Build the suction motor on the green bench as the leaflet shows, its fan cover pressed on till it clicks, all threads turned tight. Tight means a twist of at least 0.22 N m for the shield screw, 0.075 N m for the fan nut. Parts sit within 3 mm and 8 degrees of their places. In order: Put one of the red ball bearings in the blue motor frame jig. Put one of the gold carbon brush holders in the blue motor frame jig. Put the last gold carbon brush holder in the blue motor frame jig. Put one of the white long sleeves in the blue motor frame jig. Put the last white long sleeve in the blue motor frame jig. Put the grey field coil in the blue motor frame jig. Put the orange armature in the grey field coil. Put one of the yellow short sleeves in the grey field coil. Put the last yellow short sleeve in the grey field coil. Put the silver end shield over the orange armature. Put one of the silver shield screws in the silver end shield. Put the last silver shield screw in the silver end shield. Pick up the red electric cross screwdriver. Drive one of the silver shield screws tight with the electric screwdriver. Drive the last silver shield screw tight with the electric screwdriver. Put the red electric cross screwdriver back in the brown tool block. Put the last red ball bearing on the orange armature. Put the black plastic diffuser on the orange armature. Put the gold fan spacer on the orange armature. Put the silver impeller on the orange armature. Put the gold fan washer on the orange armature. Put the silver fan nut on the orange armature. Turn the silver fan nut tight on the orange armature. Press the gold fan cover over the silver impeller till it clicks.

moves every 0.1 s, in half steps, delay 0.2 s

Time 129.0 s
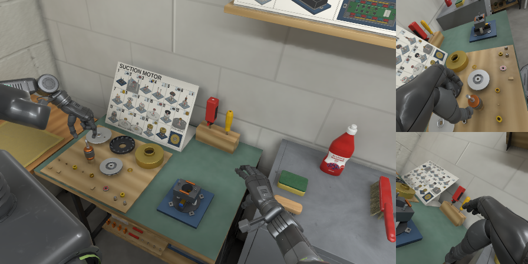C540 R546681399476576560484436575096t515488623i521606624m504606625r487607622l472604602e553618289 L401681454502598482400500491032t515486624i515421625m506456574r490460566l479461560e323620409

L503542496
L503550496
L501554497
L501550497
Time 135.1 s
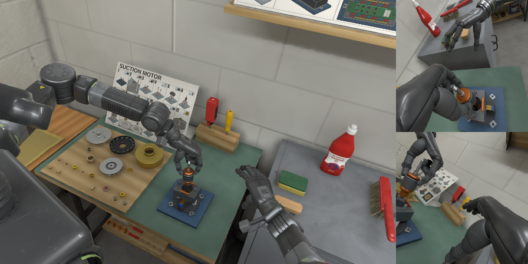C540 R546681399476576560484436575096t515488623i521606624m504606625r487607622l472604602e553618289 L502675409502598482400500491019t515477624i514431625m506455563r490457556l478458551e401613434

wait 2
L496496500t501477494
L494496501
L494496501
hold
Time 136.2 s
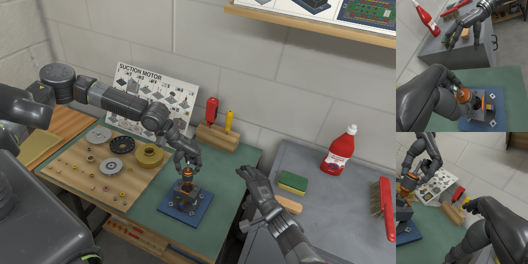C540 R546681399476576560484436575096t515488623i521606624m504606625r487607622l472604602e553618289 L501675409501598482400500492019t514477624i514431625m506455563r490457556l478458551e401614434

L497534499
L497534499
L496528500
L497522499
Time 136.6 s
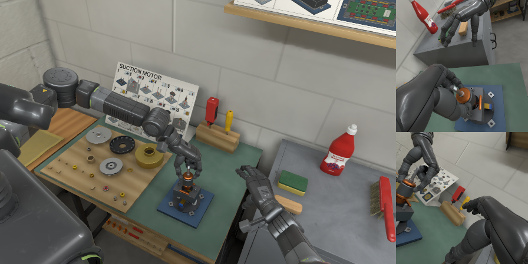C540 R547681399476576560484436575096t515488623i521606624m504606625r487607622l472604602e553618289 L502681409501598481400499492019t514477624i514431625m506455563r490457556l478458551e402617434

L497510499
L497502499
hold
hold
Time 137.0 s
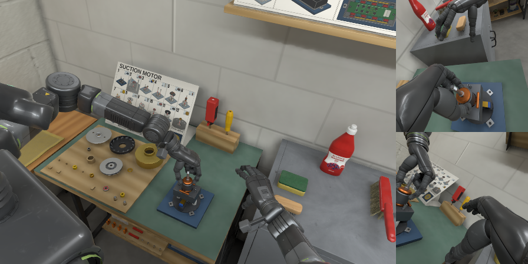C540 R546681399476576560484436575096t515488623i521606624m504606625r487607622l472604602e553618289 L502687409501598481400499492019t514477624i514431625m506455563r490457556l478458551e403620434

hold
L498502501
L497508499e506502499
L497516499e508504498
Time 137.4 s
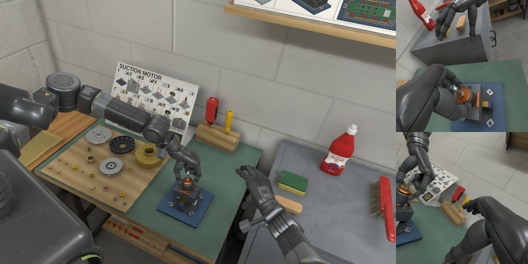C540 R547681399476576560484436575096t515488623i521606624m504606625r487607622l472604602e553618289 L502687409501598481400499492019t514477624i514431625m506455563r490457556l478458551e402621434

L497518499
L497516499
L496514497
L497506499
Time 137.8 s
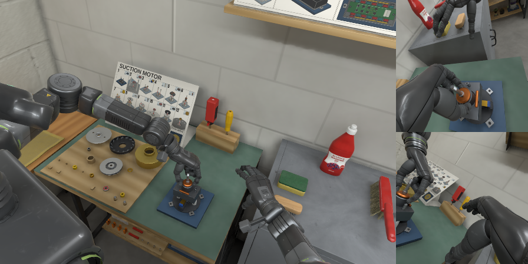C540 R547681399476576560484436575096t515488623i521606624m504606625r487607622l472604602e553618289 L502690409501598481400499492019t514477624i514431625m506455563r490457556l478458551e403621434

hold
hold
hold
L497496499t502488498i502511498
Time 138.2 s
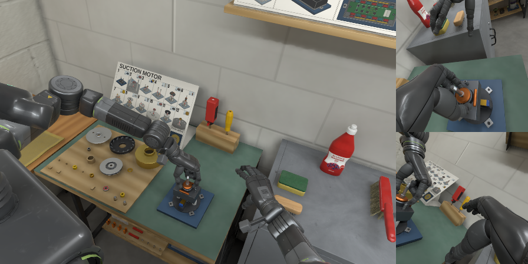C540 R547681399476576560484436575096t515488623i521606624m504606625r487607622l472604602e553618289 L502693409501598481400499492019t514477624i514431625m506455563r490457556l478458551e403623433

Lt499500500i500501500
Lt500501500i500499500
Lt500502500i500499500
Lt501504500i500496500m500500502r500501501l500501501
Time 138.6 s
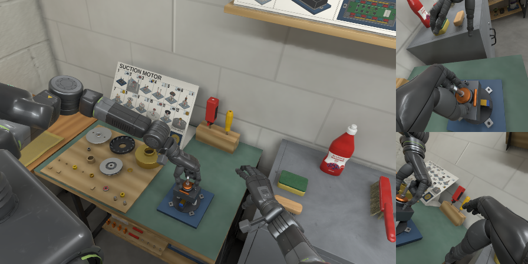C540 R546681399476576560484436575096t515488623i521606624m504606625r487607622l472604602e553618289 L502693409501598481400499492020t514478625i515430625m506455563r490457556l478458551e404623433

Lt501505500i500495500m500501506r500501502
Lt501503500r500502506l500501504
Lm500500506r500501504l501503505
Lm500500506r500502507l501502506
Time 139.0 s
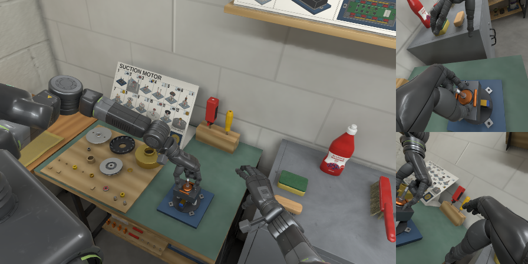C540 R546681399476576560484436575096t515488623i521606624m504606625r487607622l472604602e553618289 L502693409501598481400499492025t514481624i515427625m506456565r490458557l478459551e404623433

Lr500501505
Lr500501504l500499503
Li500499500m500500501r500500502l500500502
hold
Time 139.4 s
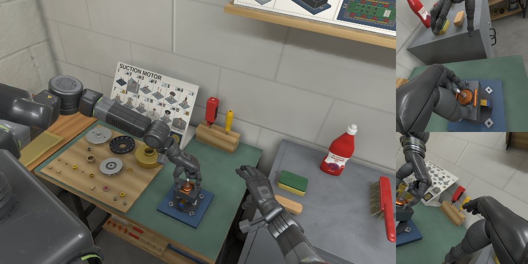C540 R546681399476576560484436575096t515488623i521606624m504606625r487607622l472604602e553618289 L502693409501598481400499492027t515482624i515425625m506456573r490460564l479461558e403623433

hold
L497484499t500495500i500505500
L496468500
L488438502t500495500
L473420506t500495500i500505500
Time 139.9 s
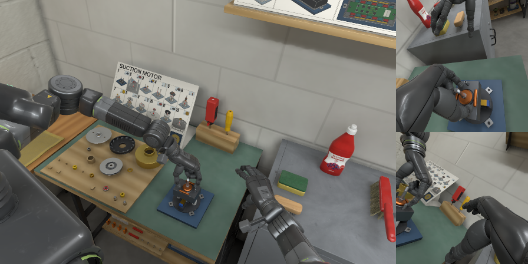C540 R546681399476576560484436575096t515488623i521606624m504606625r487607622l472604602e553618289 L502691409501598481400499492024t515480625i515426625m506456574r490460566l478461559e403623433

L442424516503496501500t500499500i500502500e440452511
L411448524504492503500t500494499i501506499r500500499e414462511
L389480531505490502500t500498500i500502500r499500500e395480508
L384506534504490500500t501494499i501506499r500500499e385500502
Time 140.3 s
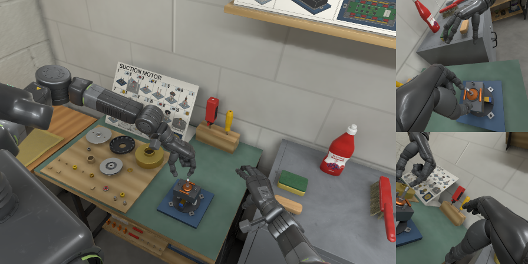C540 R547681399476576560484436575096t515488623i521606624m504606625r487607622l472604602e553618289 L494678411501598483401499490017t515476625i515431625m507456574r490460566l478461559e397616435

L383522532504490500500t501487497i502513497m500500497r500500497l501499498e387506494
L386526533505490502500t500501500i500499500m500500501r500500501l501500500
L385526532505490502500r500500501
L385526532504490503500
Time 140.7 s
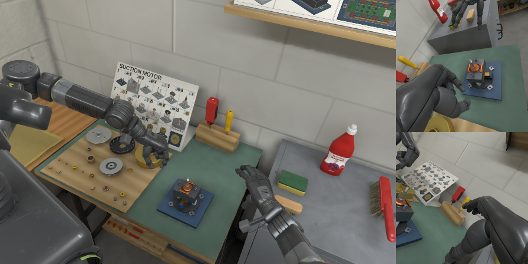C540 R546681399476576560484436575096t515488623i521606624m504606625r487607622l472604602e553618289 L472679418502599486402500483003t516466623i517441623m507456572r490460564l479461558e374613435

L385524532504490503500i499497501
L385526532505490502500
L386524533505490502500
L386526533505490502500
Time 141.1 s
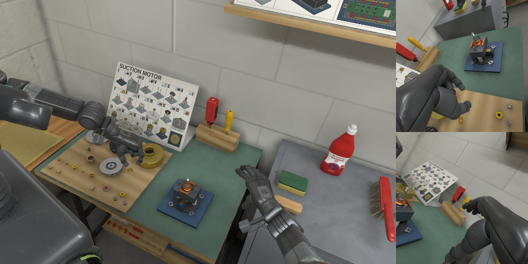C540 R546681399476576560484436575096t515488623i521606624m504606625r487607622l472604602e553618289 L449684425502599490403500476014t515473624i515432625m507456575r490460566l479461559e351617429

L385524532505490504500
L385524532505490504500
L386524533505492502500
L386526533505492502500
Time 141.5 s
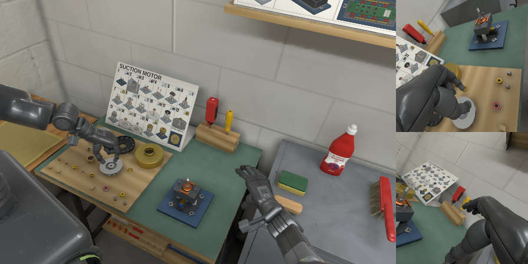C540 R546681399476576560484436575096t515488623i521606624m504606625r487607622l472604602e553618289 L426690432502600494405500469014t515474624i515432626m507456575r490460566l479461559e330620416

L386526533505490502500
Re499500498 L388524532506490503500e449508423
L394524531505490504500
L410524527504492503500
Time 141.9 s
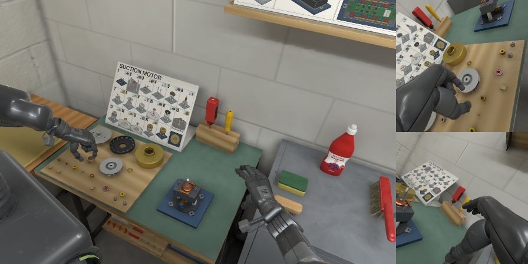C540 R546681399476576560484436575096t515488623i521606624m504606625r487607622l472604602e553618289 L403695438501600497407500463014t515474624i515432626m507456575r490460566l479461559e316621401

L441528517
L474528507
L496518502
L503508501
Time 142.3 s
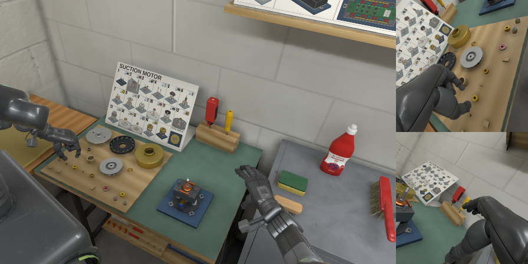C540 R546681399476576560484436575096t515488623i521606624m504606625r487607622l472604602e553618289 L387701443500600500409500459014t515474624i515432626m507456575r490460566l479461559e309622390

hold
hold
hold
hold
hold
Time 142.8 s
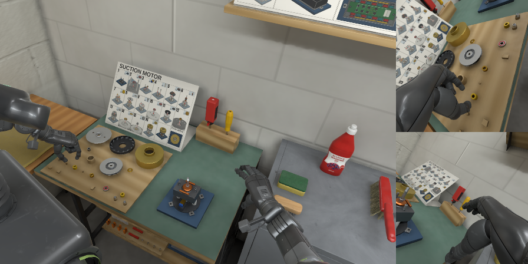C540 R546681399476576560484436575096t515488623i521606624m504606625r487607622l472604602e553618289 L387703443500600500409500459014t515474624i515432626m507456575r490460566l479461559e310622391

L504498500
L506498499
hold
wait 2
L501508497
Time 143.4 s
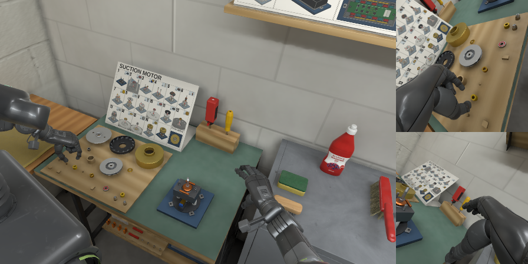C540 R546681399476576560484436575096t515488623i521606624m504606625r487607622l472604602e553618289 L388703443500600500409500459014t515474624i515432626m507456575r490460566l479461559e310622391

L503520496
L504534495
L503540496
L501536497
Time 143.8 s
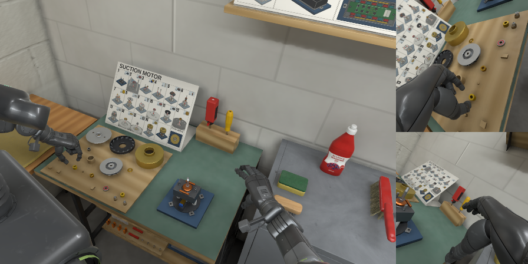C540 R546681399476576560484436575096t515488623i521606624m504606625r487607622l472604602e553618289 L388705443500600500409500459014t515474624i515432626m507456575r490460566l479461559e311622392

L502528499
L502514499
hold
hold
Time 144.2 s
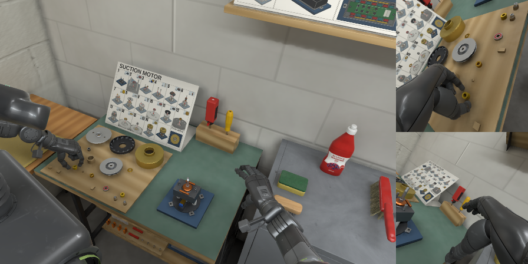C540 R546681399476576560484436575096t515488623i521606624m504606625r487607622l472604602e553618289 L388712442500600499409500459014t515474624i515432626m507456575r490460566l479461559e313621396

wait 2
Lt500496500i500506500
hold
Lt500496500i501506500
Lt500496500i501506500
Li501506500
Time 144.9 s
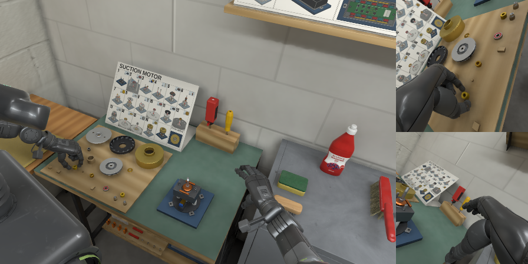C540 R546681399476576560484436575096t515488623i521606624m504606625r487607622l472604602e553618289 L388712442500600500409500459010t515471624i515436626m507456575r490460566l479461559e313621397

Lt500497500i500501499
Lt500501500i500503499
Lt500496499i501507498m500500499
Lt501492498i502512497m500500497r500500497l500499498
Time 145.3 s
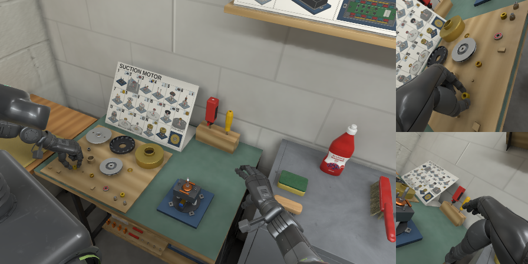C540 R546681399476576560484436575096t515488623i521606624m504606625r487607622l472604602e553618289 L388712442500600500409500459005t515468624i516440626m507456575r490460566l479461559e313621397

Lt501489497i502514496l501500497
Lm500500497r500500497
L499500498m500500497r500500497l501500497
Lm500500497r500500497
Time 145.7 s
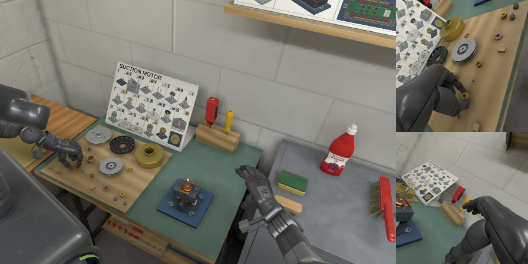C540 R546681399476576560484436575096t515488623i521606624m504606625r487607622l472604602e553618289 L388712442500600500409500459004t515467624i516442626m507456572r490460564l479461558e313621397

Lm500500497l500500498
Lm500500497r500500497l500500498
L499496498
L499486498m500500497r500499497l500499498
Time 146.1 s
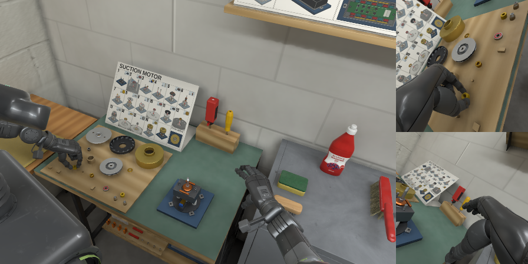C540 R546681399476576560484436575096t515488623i521606624m504606625r487607622l472604602e553618289 L388712442500600500409500459003t515467624i516442626m507456568r490460560l479461555e313621397

L504472498
L527458492502498499500m500500497l500499499
L555450483t501493498i501508497r499499499l500499499
L584454474500500500500t501496499i501505498m500499499r499498500
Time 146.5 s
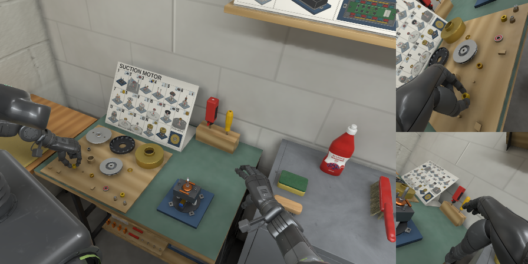C540 R546681399476576560484436575096t515488623i521606624m504606625r487607622l472604602e553618289 L389709442500600500409500459003t515467624i516442626m507456565r490459557l479460552e312621396

L602460469m500500501l500499501
L611466466m500500502r500499502l500500502
L611466466r500500502
L610466464
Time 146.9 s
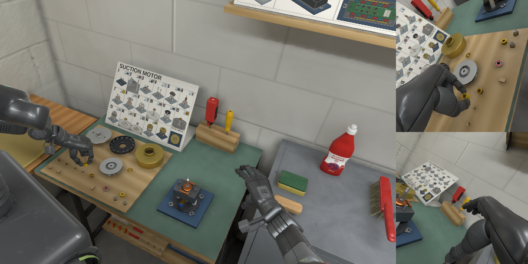C540 R546681399476576560484436575096t515488623i521606624m504606625r487607622l472604602e553618289 L406701437500600500409500458005t515468624i516442625m507456565r490458557l478459552e316621401

L610464464
L610466464e588490577
L610466464
L609466465
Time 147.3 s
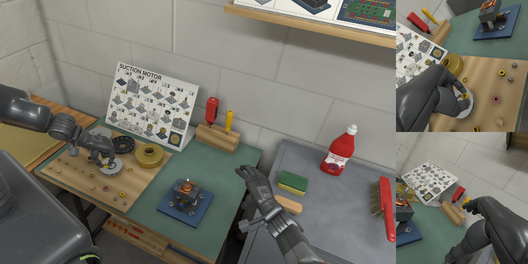C540 R546681399476576560484436575096t515488623i521606624m504606625r487607622l472604602e553618289 L428694430500600500409500458005t515468624i516442625m507456566r490458559l478459554e329621415

L609466465
L609466465
L609466465
L608466463t502495499m500500501e624484530
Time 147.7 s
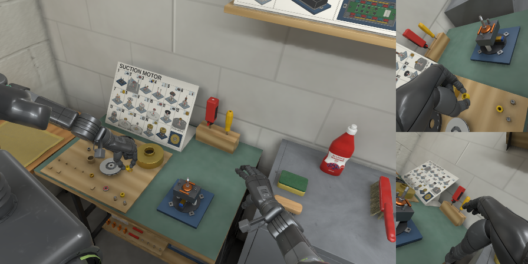C540 R546681399476576560484436575096t515488623i521606624m504606625r487607622l472604602e553618289 L450688424500600500409500458005t515468624i516442625m507456566r490458559l478459554e350619429

L608466463e625482520
L609464465e620478511
L607466466e617484501
L607464466e617486493
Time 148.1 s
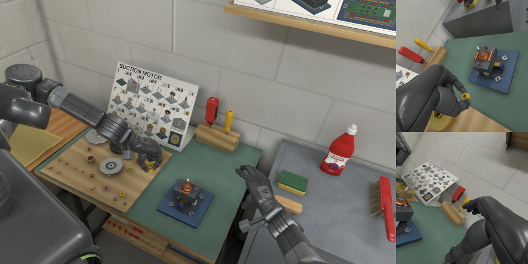C540 R546681399476576560484436575096t515488623i521606624m504606625r487607622l472604602e553618289 L472682417500600500409499458005t516469624i516442625m507456566r490458559l478459554e374617436

L606466464e617488484
L606474464e614490476
L602484466e603492471
L581524473t501493498
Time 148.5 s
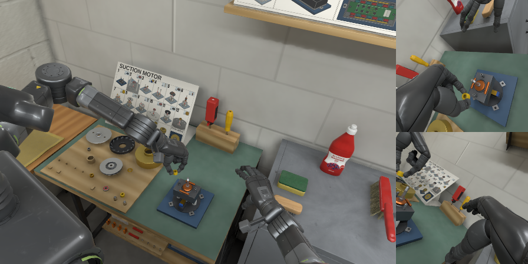C540 R546681399476576560484436575096t515488623i521606624m504606625r487607622l472604602e554619289 L494676410499600500409499458005t516469624i516442625m507456567r490458559l478459554e398614435

L552556483t501492498i500506498l501500500
L519564494t502491498i501507498m500500499r500500499l501500499
L502542499t501491497i501509497m500500498r500499498
L496520502t501492498i501508498m500500497l500499498
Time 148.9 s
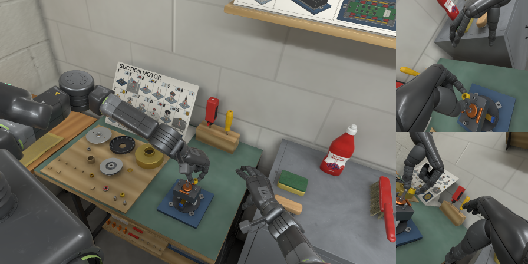C540 R547681399476576560484436575096t515488623i521606624m504606625r487607622l472604602e553618289 L509681405499600500409499458004t516468624i516442625m507456567r490458559l478459554e415616429

Lt501496499i501505499m500500499r500500499l500500499
L497500499r500501501l500500501
Lt501495499m499500502
hold
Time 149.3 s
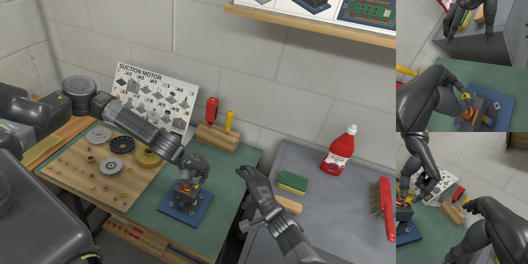C540 R546681399476576560484436575096t515488623i521606624m504606625r487607622l472604602e553618289 L509685405500600500409500458004t516468624i516442626m507456564r490458557l478459552e416620429

hold
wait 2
L496498500
L494498501
hold
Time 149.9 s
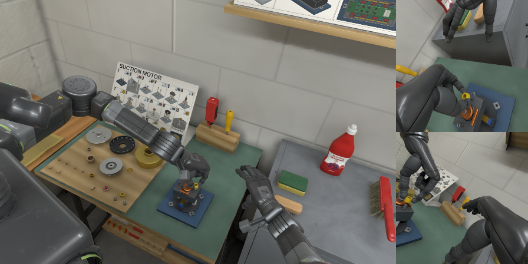C540 R546681399476576560484436575096t515488623i521606624m504606625r487607622l472604602e553618289 L509686405500600500409500458005t516468624i516442626m506456566r490458559l478459553e416620429

hold
hold
L497500499499500503500
L500502500497500504500
L501504502497500504500
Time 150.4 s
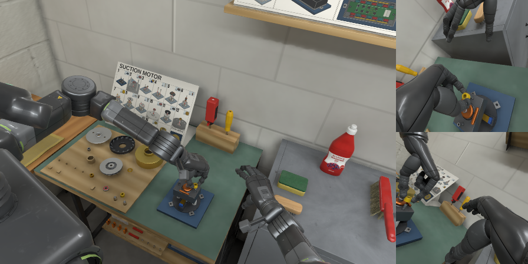C540 R546681399476576560484436575096t515488623i521606624m504606625r487607622l472604602e553618289 L509686406500600500409500458005t516468624i516442626m506456566r490458559l478459553e416620429

L500504500497500504500
hold
L497500499
hold
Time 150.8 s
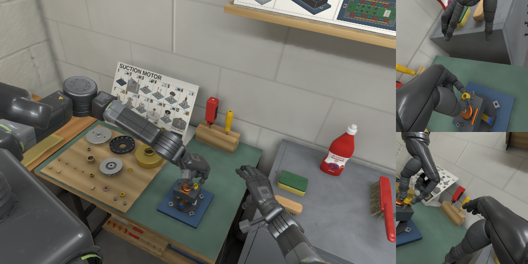C540 R547681399476576560484436575096t515488623i521606624m504606625r487607622l472604602e553618289 L509687406497600498409497458005t516468624i516442626m506456566r490458559l478459553e417620429

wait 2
L500502500
L500508500498500501500
L497510499
L497508499
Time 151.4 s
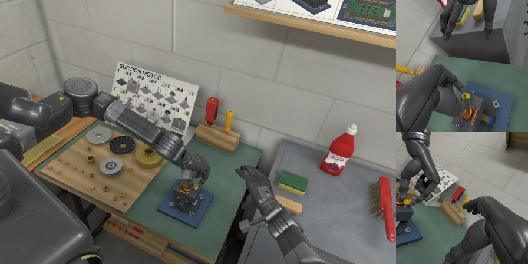C540 R546681399476576560484436575096t515488623i521606624m504606625r487607622l472604602e553618289 L509687406497600498409496458005t516468624i516442626m506456566r490458559l478459553e417620429

L497504499
hold
hold
hold
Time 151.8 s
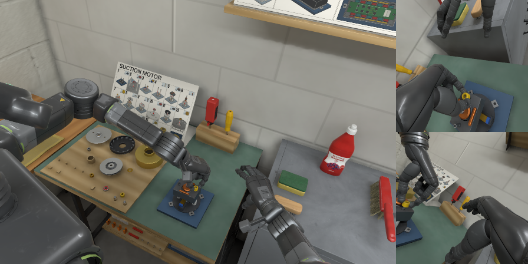C540 R546681399476576560484436575096t515488623i521606624m504606625r487607622l472604602e553618289 L509689406496600497409495458005t516468624i516442626m506456566r490458559l478459553e418622428

hold
L498504501
L498508501
L497512499502500499500
L497510499
Lt500495499m500500501r500500501l501501501
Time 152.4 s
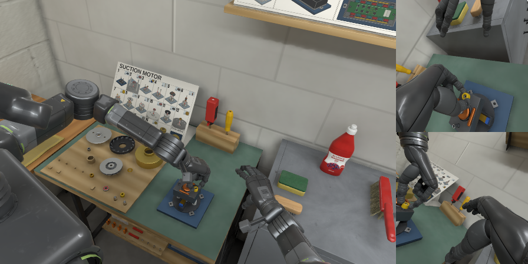C540 R546681399476576560484436575096t515488623i521606624m504606625r487607622l472604602e553618289 L509691406496600497409495458005t516468624i516442626m506456566r490458559l478459553e418622428

Le504494500
L496498500
hold
hold
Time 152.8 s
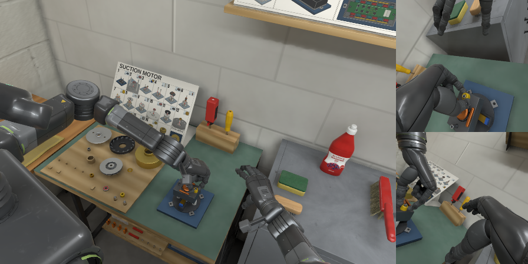C540 R546681399476576560484436575096t515488623i521606624m504606625r487607622l472604602e553618289 L509692406497600498409496458005t516468624i516442626m506456567r490458560l479460554e418623428

hold
Lt500496499i500504499
Lt500499500i500501500
Lt500501500i500499500
Lt500502500i500499500
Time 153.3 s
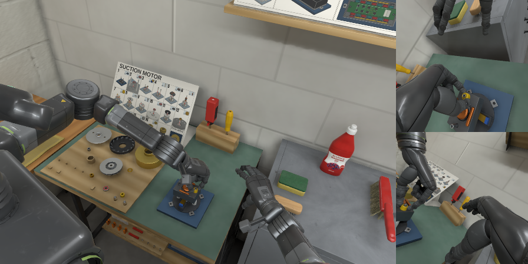C540 R547681399476576560484436575096t515488623i521606624m504606625r487607622l472604602e553618289 L509692406496600498409496458005t515468624i516442626m506456567r490458560l479460554e418622428

Lt500502500i500498500
Lt500503500i500497500
Lt500504500i499494500m500500501r500500501l500500501
Lt500502500m500500502r500500502l500501502
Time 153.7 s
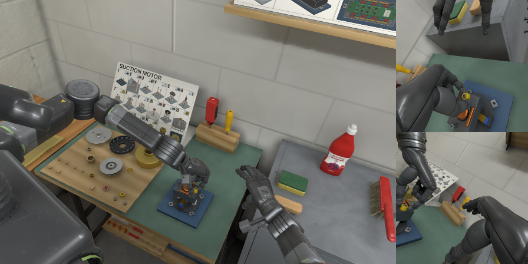C540 R547681399476576560484436575096t515488623i521606624m504606625r487607622l472604602e553618289 L509692406496600498409496458007t515470625i516440626m506456567r490458560l479460554e418623428

Lt500500499m500499503l500501504
Lt500499500i500499499m500500502r500500502
Lm500500502r500500502
Lm500500502r500500502l500500502
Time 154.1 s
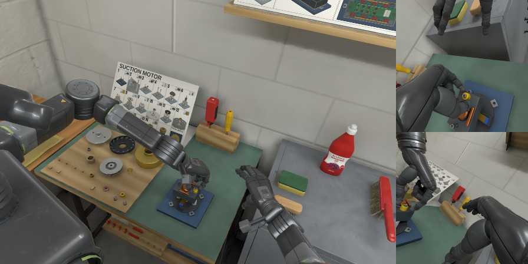C540 R546681399476576560484436575096t515488623i521606624m504606625r487607622l472604602e553618289 L509692406496600498409496458013t515473624i515435626m506455569r490458561l478461556e418623428

Lm500500502r500500502
Lm500500502
Lr500501501
Lr500501501l501500500
L497492499t500502500i500498500m500501501
L497480499r500501501
L496458500m500501501
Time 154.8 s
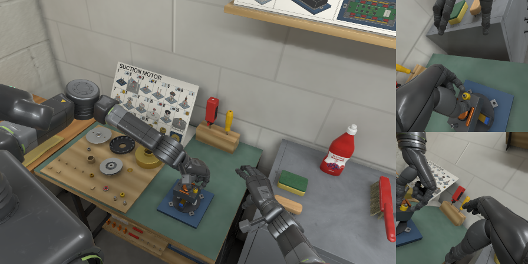C540 R546681399476576560484436575096t515488623i521606624m504606625r487607622l472604602e553618289 L509692406496600498409496458012t515472625i516434625m506455573r490459565l478461560e418623428

L488434500r500500501
L475424500500502500500i499500500
L456432504500508500500
L441456505500516500500e438468520
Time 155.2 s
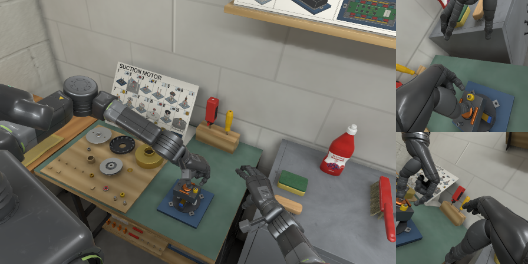C540 R547681399476576560484436575096t515488623i521606624m504606625r487607622l472604602e553618289 L509685406497600498409496458014t515474625i516433625m506456574r490460566l479461559e417619429

L429478507499528498500
L415500508499534498500
L397518509500538500500
L390522508501538497500
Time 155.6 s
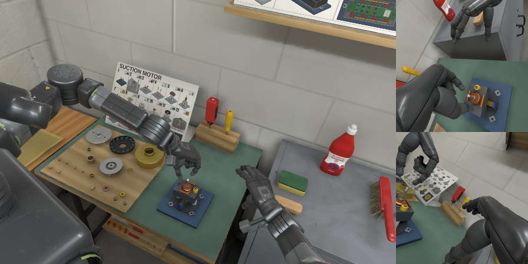C540 R546681399476576560484436575096t515488623i521606624m504606625r487607622l472604602e553618289 L499675407497600499405497468014t515474625i515433625m506457574r490460566l479461559e405612433

L388526509499538498500
L385528511499536498500e382508497
L387526510499536498500e384500489
L388526509499538498500e386504480
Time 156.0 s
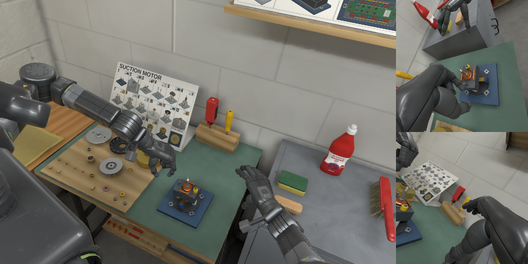C540 R546681399476576560484436575096t515488623i521606624m504606625r487607622l472604602e553618289 L478680409498600500400498494014t515474625i515433625m506457574r490460566l479461559e382615436

L391526510499538498500
L402530508500534500500
L422536507500530500500
L443548504500524500500
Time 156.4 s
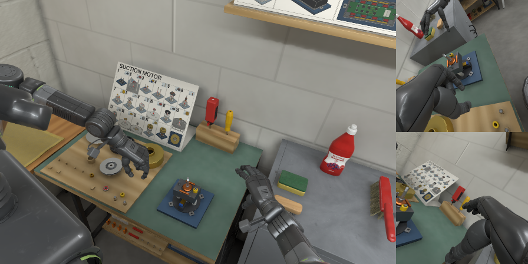C540 R546681399476576560484436575096t515488623i521606624m504606625r487607622l472604602e553618289 L456685411500600500402500519014t515474625i515433625m506457574r490460566l479461559e358616432

L461566503
L475566500
L487550501
L496528500
